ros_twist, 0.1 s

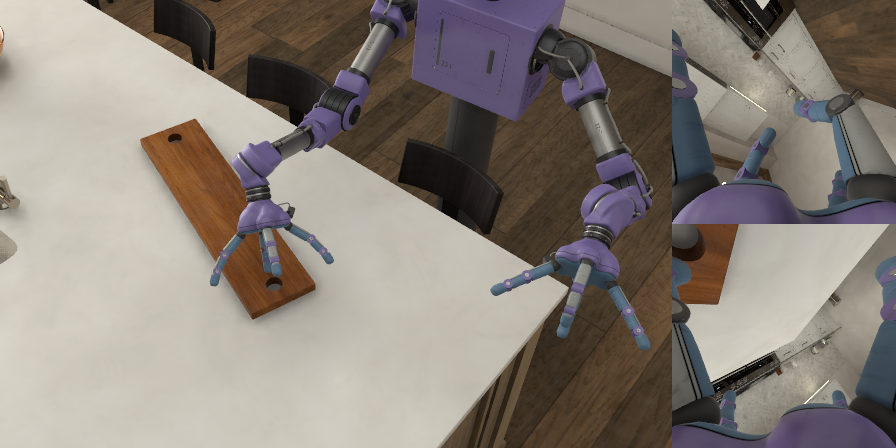R 900 -77 176, 52 57 -64, 42 48 77, 195, tips 0 -137 159, 138 0 162, 0 138 162, -138 0 162. L 796 570 383, 95 13 -30, -30 -2 -96, 44, tips 0 32 179, 146 0 158, 0 -32 179, -146 0 158. Camera 1758 689 1664, -54 -37 -75, -56 83 0

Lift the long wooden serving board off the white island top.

right_twist: {linear: {x: -0.004, y: 0.016, z: 0.002}, angular: {x: 0.00, y: 0.00, z: 0.00}}
right_gripper: {position: 0.195}
right_thumb: {thumb_x: 0.000, thumb_y: 0.000, thumb_z: 0.000}
right_index: {index_x: 0.000, index_y: 0.000, index_z: 0.000}
right_middle: {middle_x: 0.000, middle_y: 0.000, middle_z: 0.000}
right_ring: {ring_x: 0.000, ring_y: 0.000, ring_z: 0.000}
left_twist: {linear: {x: 0.003, y: 0.001, z: -0.010}, angular: {x: -0.02, y: 0.03, z: 0.00}}
left_gripper: {position: 0.044}
left_thumb: {thumb_x: 0.000, thumb_y: 0.000, thumb_z: 0.000}
left_index: {index_x: 0.000, index_y: 0.000, index_z: 0.000}
left_middle: {middle_x: 0.000, middle_y: 0.000, middle_z: 0.000}
left_ring: {ring_x: 0.000, ring_y: 0.000, ring_z: 0.000}
